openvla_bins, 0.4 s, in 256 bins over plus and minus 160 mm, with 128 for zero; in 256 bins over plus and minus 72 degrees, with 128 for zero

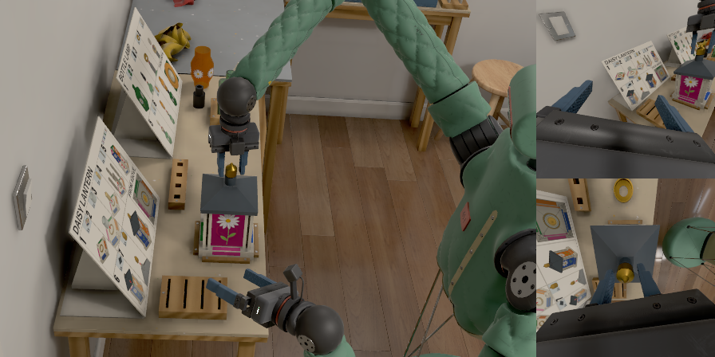R -88 -21 1797, -9 77 63, 96 -9 25, 40. L -70 198 1461, -78 -36 51, 56 -5 83, 110. Camera 2115, 9 -77 -63

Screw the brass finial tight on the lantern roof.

128 128 128 135 64 76 93 128 128 128 128 128 128 255
